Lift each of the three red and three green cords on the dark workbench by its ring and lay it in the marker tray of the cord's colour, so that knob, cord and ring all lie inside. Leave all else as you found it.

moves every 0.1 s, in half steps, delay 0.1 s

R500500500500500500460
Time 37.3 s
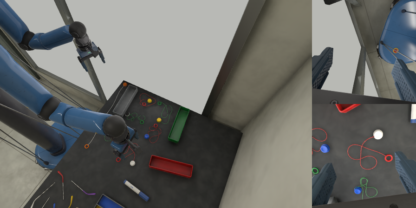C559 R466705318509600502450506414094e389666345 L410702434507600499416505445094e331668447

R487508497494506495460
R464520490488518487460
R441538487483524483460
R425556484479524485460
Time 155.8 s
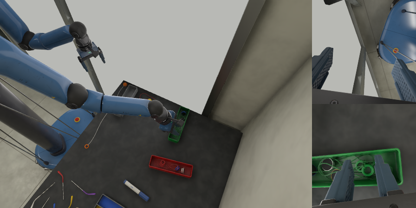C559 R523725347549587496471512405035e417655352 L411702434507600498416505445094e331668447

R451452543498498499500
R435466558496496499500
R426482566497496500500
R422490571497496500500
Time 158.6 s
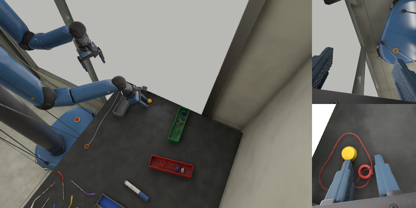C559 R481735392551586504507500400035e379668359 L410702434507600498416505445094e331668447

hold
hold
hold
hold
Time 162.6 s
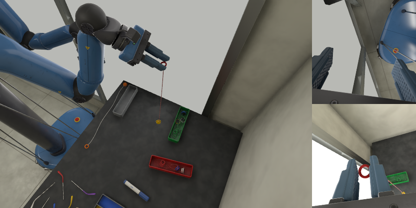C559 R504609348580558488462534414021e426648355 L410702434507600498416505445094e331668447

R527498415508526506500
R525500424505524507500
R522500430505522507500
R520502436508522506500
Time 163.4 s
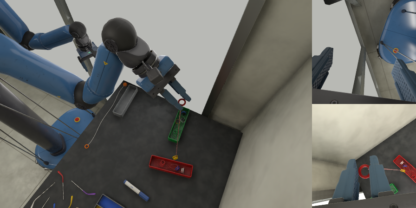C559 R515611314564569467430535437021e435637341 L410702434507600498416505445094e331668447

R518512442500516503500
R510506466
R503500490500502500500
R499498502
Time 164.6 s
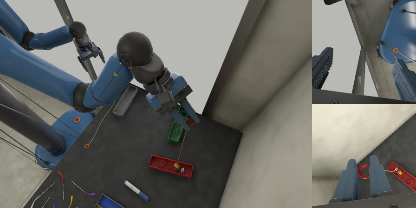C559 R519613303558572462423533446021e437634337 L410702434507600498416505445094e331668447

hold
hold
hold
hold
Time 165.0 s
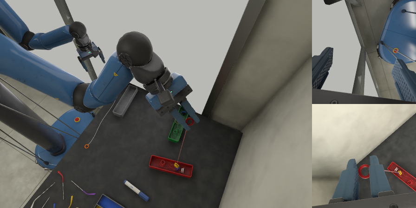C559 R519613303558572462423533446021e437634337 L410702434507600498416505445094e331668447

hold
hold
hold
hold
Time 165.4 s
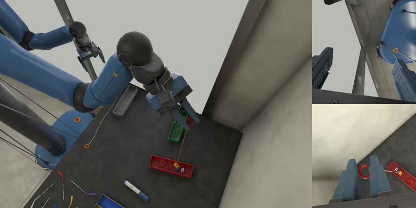C559 R519613303558572462423533446021e437634337 L410702434507600498416505445094e331668447

hold
R500504500
R499524502502498504500
R496548502504496508500
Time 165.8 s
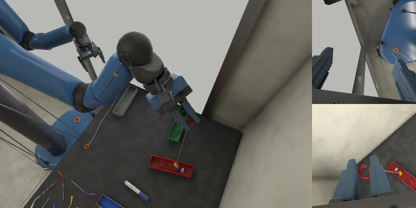C559 R519614303558572462423533446021e437634337 L410702434507600498416505445094e331668447

R489562501506496508500
R478566505506498508500
R461550506506502505500
R448532506507504504500
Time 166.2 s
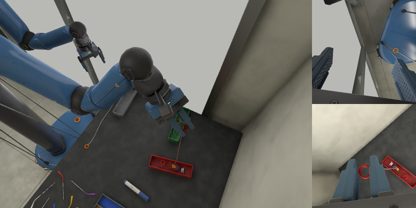C559 R517626304554577466422530445021e432640337 L410702434507600498416505445094e331668447

R444526505506506502500
R449528502506508502500
R457536498507510504500
R467548499509510505500
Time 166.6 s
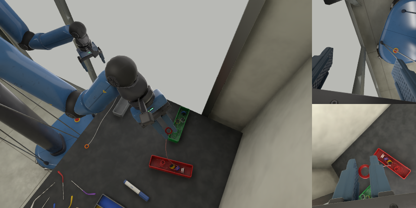C559 R505633304551579467419532450021e424647338 L410702434507600498416505445094e331668447

R479566500510510506500
R492578506511510509500
R517590517511506509500
R542598522512502505500
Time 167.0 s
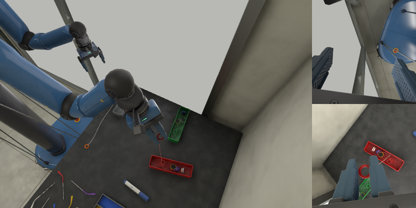C559 R500647305545584470414531459021e418652339 L410702434507600498416505445094e331668447

R558604509511504499500
R564604489511508496500
R564602467509514492500
R561598455509518486500
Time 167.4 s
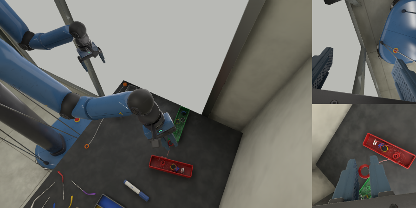C559 R512670306542587475412533466021e417653340 L410702435507600498416505445094e331668447

R563594453508518481500
R562586461509518476500
R543580484514518480500
R516576506517520486500
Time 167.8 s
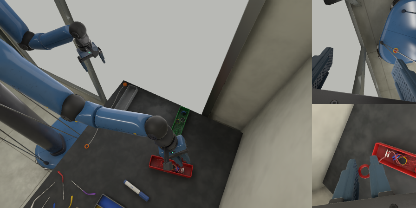C559 R525692297549584475413545481021e421650336 L410702434507600499416505445094e331668447

R484574523519520495500
R453572534522520505500
R425568531524522512500
R407562524523522516500
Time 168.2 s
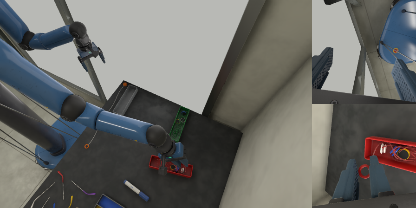C559 R523709301548585480413549502021e419652337 L411702434507600498416505445094e331668447

R408562517519520518500
R420564511514518517500
R452560507508510509500
R485552503
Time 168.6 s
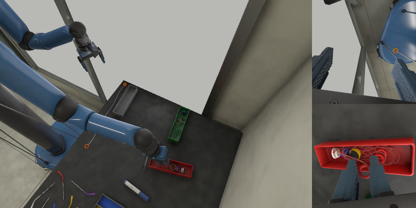C559 R503723305535593487410537522021e408658339 L410702434507600498416505445094e331668447

R500528500
hold
R500498500500500500500
hold
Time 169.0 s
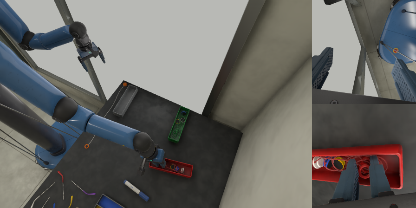C559 R501731306533593487409535523021e408658339 L411702434507600498416505445094e331668447

hold
hold
hold
hold
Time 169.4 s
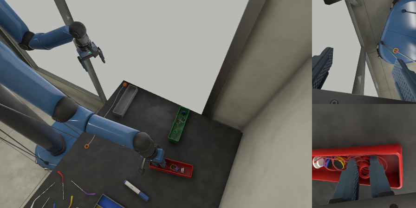C559 R501730306533593487409535523021e408658339 L410702434507600498416505445094e331668447

hold
R500500500500500500513
hold
hold
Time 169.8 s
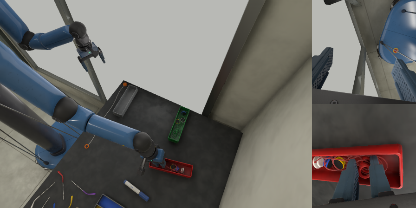C559 R501731306533594487409535523021e408658339 L410702434507600498416505445094e331668447

hold
hold
hold
R498496499
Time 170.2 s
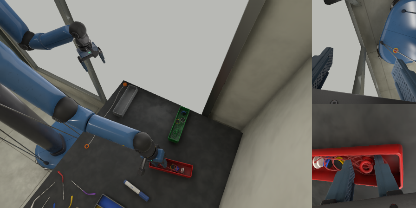C559 R501731306533594487409535523034e409658339 L410702434507600498416505445094e331668447

R500476500
R500448500500500500516
R496430502500500497500
R493424502498500493500
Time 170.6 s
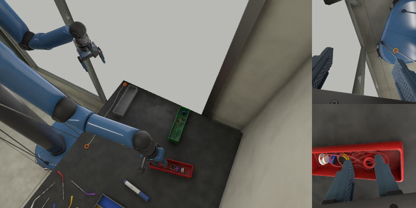C559 R501725305533593487409535523034e407659340 L410702434507600499416505445094e331668447

R485426506498500490500
R478428508498500490500
R464434512498500493500
R453442515
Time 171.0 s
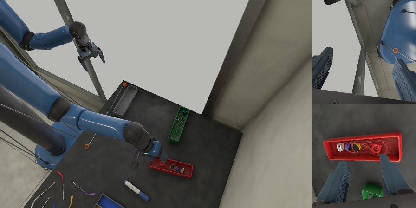C559 R498708307539591486412542523050e400662342 L410702434507600498416505445094e331668447

R452460517501498498500
R457474514
R472488508
hold
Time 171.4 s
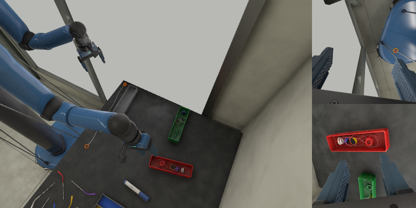C559 R488698310541590486413544522050e391665345 L410702434507600498416505445094e331668447

hold
hold
hold
hold
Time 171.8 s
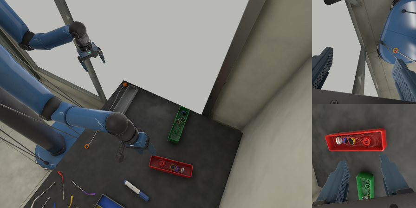C559 R487698310541590486413543522050e391666345 L410702434507600498416505445094e331668447

hold
hold
hold
hold
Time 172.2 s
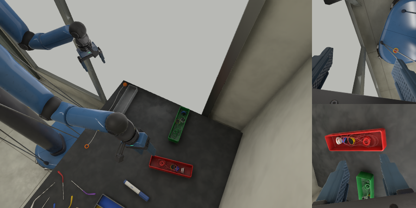C559 R487698310541590486413543522050e391666345 L410702434507600498416505445094e331668447

hold
hold
hold
hold
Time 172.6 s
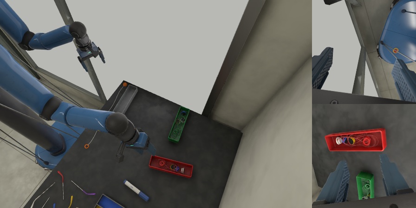C559 R487698310541590486413543522050e391666345 L410702434507600498416505445094e331668447

hold
hold
hold
hold
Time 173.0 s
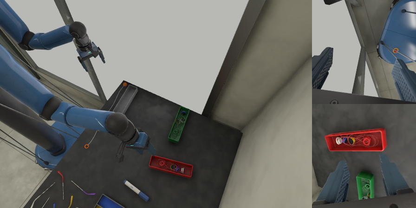C559 R487698310541590486413543522050e391666345 L410702434507600498416505445094e331668447

done
